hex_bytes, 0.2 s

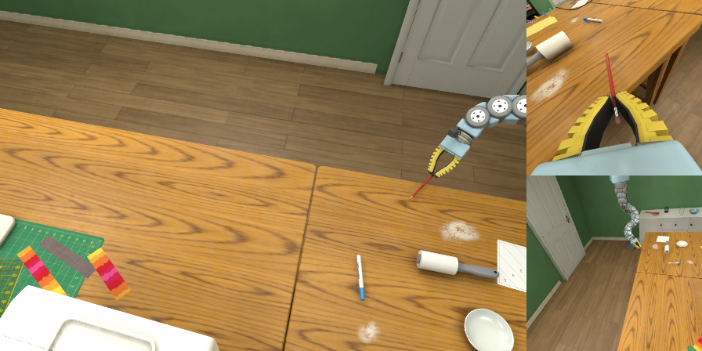R 570 1073 780, -58 57 -58, -70 0 71, 4. Base. Camera 1107, 0 81 59, 100 0 0

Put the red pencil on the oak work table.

9607FF710800800800FF3800800800
